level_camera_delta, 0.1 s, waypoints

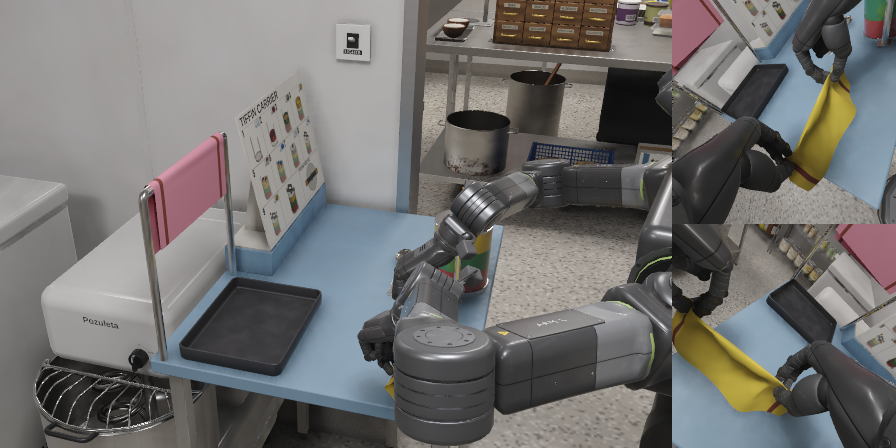R 148 729 1095, 7 100 -2, -99 8 15, 0, tips 16 42 123, 23 55 125, 7 56 124, -10 43 56, -22 42 51. L 98 730 931, 11 99 1, 62 -6 -78, 0, tips 16 -44 122, 23 -57 125, 6 -54 124, -10 -43 56, -22 -42 51. Base. Camera 1642, 0 45 89, 100 0 0

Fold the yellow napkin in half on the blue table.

R485513505499500496500t501512495i498493497m499495497r500500500l500500500 L485512504499500496500t500491496i499505498m500503498r500500500l500500500
